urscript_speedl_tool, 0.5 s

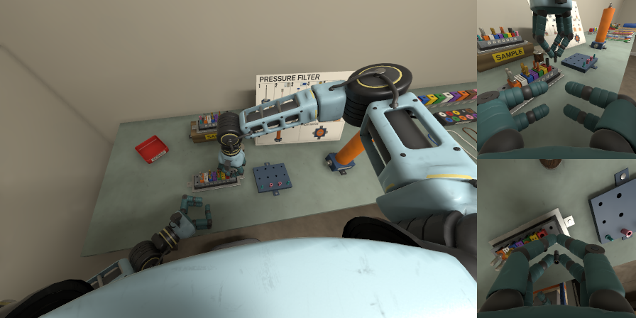R -22 531 281, 1 100 0, 97 -1 -25, 0, tips 19 -6 131, 19 7 130, -19 11 132, -19 -11 131. L -107 549 162, 63 22 74, 76 0 -65, 20, tips 19 18 109, 19 -18 109, -19 -18 109, -19 18 109. Base. Head -11 58. Camera 624, 0 85 53, 100 0 0

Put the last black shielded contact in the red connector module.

speedl(in_tool([0.000, 0.002, 0.000, 0.00, 0.00, 0.00]), a=5) # right
rq_move(255) # right
set_thumb([0.000, 0.000, 0.000]) # right
set_index([0.000, 0.000, 0.000]) # right
set_middle([0.000, 0.000, 0.000]) # right
set_ring([0.000, 0.000, 0.000]) # right
speedl(in_tool([0.000, 0.000, 0.000, 0.00, 0.00, 0.00]), a=5) # left
rq_move(210) # left
set_thumb([0.000, 0.000, 0.000]) # left
set_index([0.000, 0.000, 0.000]) # left
set_middle([0.000, 0.000, 0.000]) # left
set_ring([0.000, 0.000, 0.000]) # left
set_base([0.000, 0.000, 0.000])
set_head([0.00, 0.00])
